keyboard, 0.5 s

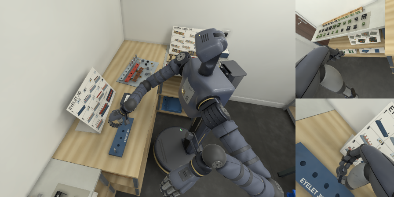R -185 865 509, 0 100 0, -100 0 -5, 20, tips 16 28 124, 24 63 125, 6 63 125, -11 43 56, -22 42 51. L 125 674 142, 0 100 0, 91 0 42, 96, tips 15 12 123, 21 -106 124, 4 -106 125, -13 -107 122, -28 -104 102. Base. Camera 990, 2 76 65, 100 -2 0

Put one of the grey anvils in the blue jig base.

R> d10 f28 s83 q2 x15 thumb -1 0 0
